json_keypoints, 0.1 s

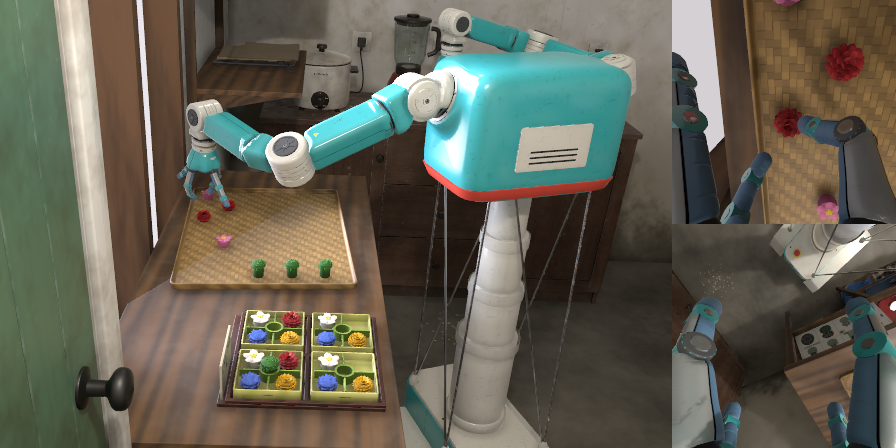R 354 21 280, 0 0 -100, 0 100 0, 126, tips 0 -73 123, 72 0 123, 0 72 123, -72 0 123. L 303 721 81, 11 4 -99, 49 -87 2, 37, tips 0 25 123, 93 0 111, 0 -25 123, -94 0 111. Base. Camera -1352 978 792, 84 -32 -43, -33 -94 5
{"right": {"points": [353.8, 20.9, 399.9, 353.5, -52.2, 279.9, 353.5, 93.9, 279.9], "thumb": [0.0, -72.6, 123.2], "index": [72.4, 0.0, 123.3], "middle": [0.0, 72.4, 123.3], "ring": [-72.4, 0.0, 123.3]}, "left": {"points": [290.1, 715.6, 199.8, 316.7, 695.6, 81.0, 288.9, 745.4, 80.1], "thumb": [0.0, 25.1, 122.9], "index": [93.2, 0.0, 111.2], "middle": [0.0, -25.2, 123.2], "ring": [-93.7, 0.0, 110.8]}, "base": [0.0, 0.0, 0.000]}

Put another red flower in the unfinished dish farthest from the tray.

{"left": {"points": [288.6, 716.5, 177.5, 317.3, 692.7, 58.8, 285.3, 750.1, 57.8], "thumb": [0.0, 30.1, 122.9], "index": [95.6, 0.0, 108.8], "middle": [0.0, -29.2, 123.2], "ring": [-96.9, 0.0, 107.6]}, "base": [0.2, 0.0, 0.000]}
